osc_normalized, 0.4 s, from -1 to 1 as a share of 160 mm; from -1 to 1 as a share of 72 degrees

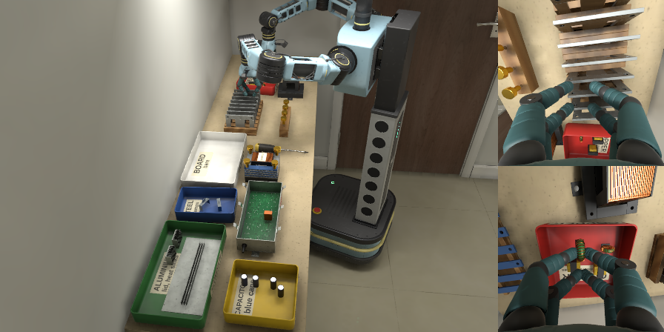R 495 -59 104, -1 4 -100, -21 98 4, 4, tips 19 -10 130, 19 10 129, -19 5 130, -19 -4 130. L 440 228 124, -4 -1 -100, 97 22 -4, 21, tips 19 19 131, 19 -18 131, -19 -18 131, -19 19 131. Base. Camera -364 1672 1069, 39 -67 -64, -88 -47 -5

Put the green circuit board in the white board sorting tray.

[0.010, 0.003, -0.272, 0.000, 0.000, 0.000, 1.00, 0.000, 0.000, 0.000, 0.000, 0.000, 0.000, 0.000, 0.000, 0.000, 0.000, 0.000, 0.000, 0.000, -0.002, 0.001, 0.000, 0.000, 0.000, 0.61, 0.000, 0.000, 0.000, 0.000, 0.000, 0.000, 0.000, 0.000, 0.000, 0.000, 0.000, 0.000, 0.000, 0.000, 0.000]
